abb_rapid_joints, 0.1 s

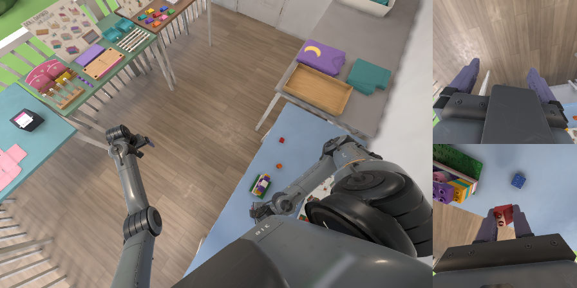R joints 12 51 -105 128 -1 -76 41, 25 -152 908, 0 0 -100, -87 50 0, 31. L joints 32 -3 -4 61 -3 -93 8, 607 188 980, 0 0 -100, 0 -100 0, 94. Torso joints 706. Base. Camera 205 -28 1731, 27 -17 -95, -53 -85 0
T_ROB_R: MoveAbsJ [12.4,50.8,-105.4,127.8,-1.1,-75.9,40.7], vmax, fine, tool0;
T_ROB_R: g_MoveTo 31.2;
T_ROB_L: MoveAbsJ [32.2,-3.0,-4.4,60.9,-3.1,-93.2,8.4], vmax, fine, tool0;
T_ROB_L: g_MoveTo 94.0;
Set_torso [706.4];
Set_base [0.0,0.0,0.0];

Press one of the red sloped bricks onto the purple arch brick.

T_ROB_R: MoveAbsJ [9.2,57.0,-95.3,131.6,-16.7,-73.7,34.4], vmax, fine, tool0;
T_ROB_R: g_MoveTo 0.0;
T_ROB_L: MoveAbsJ [32.2,-3.0,-4.4,61.0,-3.1,-93.3,8.4], vmax, fine, tool0;
Set_torso [705.6];
Set_base [-0.1,0.0,0.0];
